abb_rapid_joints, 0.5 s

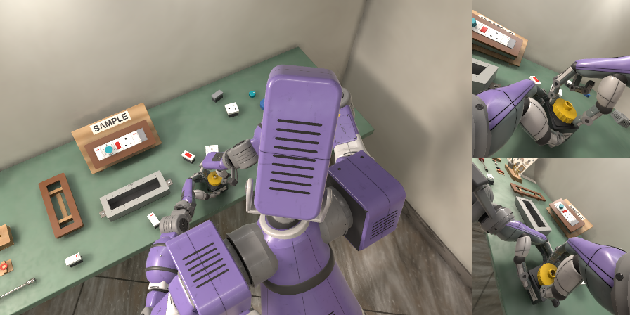R joints 102 35 -104 120 35 -58 67, 437 1 69, 0 0 -100, 82 57 0, 42, tips 16 18 124, 25 75 126, 6 76 125, -10 43 56. L joints 25 33 -31 108 57 -25 41, 439 16 35, 2 -89 -45, -100 -3 0, 56, tips 15 -10 124, 21 -81 126, 3 -81 125, -12 -81 122. Torso joints 441. Base. Camera -155 229 1210, 47 -24 -85, -49 -87 -2
T_ROB_R: MoveAbsJ [102.2,35.1,-104.1,119.7,35.5,-58.1,67.1], vmax, fine, tool0;
T_ROB_R: g_MoveTo 42.2;
T_ROB_R: Set_thumb [16.1,18.1,124.3];
T_ROB_R: Set_index [24.5,74.8,125.7];
T_ROB_R: Set_middle [6.4,75.9,125.3];
T_ROB_R: Set_ring [-10.2,42.8,55.9];
T_ROB_L: MoveAbsJ [24.8,32.7,-30.6,108.5,57.4,-24.9,40.8], vmax, fine, tool0;
T_ROB_L: g_MoveTo 56.2;
T_ROB_L: Set_thumb [15.3,-9.7,124.5];
T_ROB_L: Set_index [20.7,-80.7,125.5];
T_ROB_L: Set_middle [2.9,-81.0,125.3];
T_ROB_L: Set_ring [-12.3,-81.1,121.7];
Set_torso [440.6];
Set_base [0.0,0.0,0.0];

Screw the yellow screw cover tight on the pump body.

T_ROB_R: MoveAbsJ [91.9,18.5,-94.4,114.0,31.7,-105.1,114.0], vmax, fine, tool0;
T_ROB_R: g_MoveTo 27.7;
T_ROB_R: Set_thumb [17.1,35.2,121.1];
T_ROB_R: Set_index [23.0,65.5,124.2];
T_ROB_R: Set_middle [6.2,66.8,123.0];
T_ROB_R: Set_ring [-10.2,42.8,55.8];
T_ROB_L: MoveAbsJ [24.8,32.7,-30.6,108.5,57.3,-25.0,40.9], vmax, fine, tool0;
T_ROB_L: g_MoveTo 41.4;
T_ROB_L: Set_thumb [16.7,-41.4,119.2];
T_ROB_L: Set_index [20.7,-63.5,122.9];
T_ROB_L: Set_middle [3.0,-71.5,123.4];
T_ROB_L: Set_ring [-12.4,-76.6,121.4];
Set_base [-0.1,0.2,0.0];
